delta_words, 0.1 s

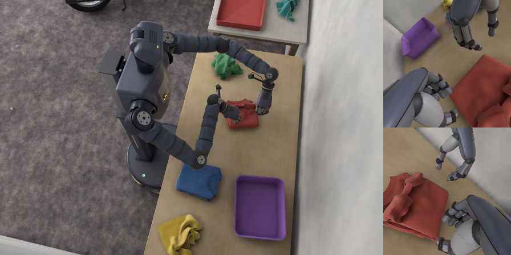R 182 1494 817, -3 100 5, 100 3 -7, 30, tips 15 24 124, 21 69 125, 4 69 125, -12 70 122, -28 72 109. L 340 1494 870, -4 100 4, 23 -3 97, 30, tips 15 -25 124, 21 -69 125, 4 -69 125, -12 -70 122, -28 -72 109. Base. Camera 2382, -2 89 45, 100 2 0

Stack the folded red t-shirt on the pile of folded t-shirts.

R right 1 down 1 near 3 cw 8 open 1t500500500i500500500m500500500r500500500l500500500 L right 1 down 1 near 7 tipaway 0 open 1t500500500i500500500m500500500r500500500l500500500 B500500500
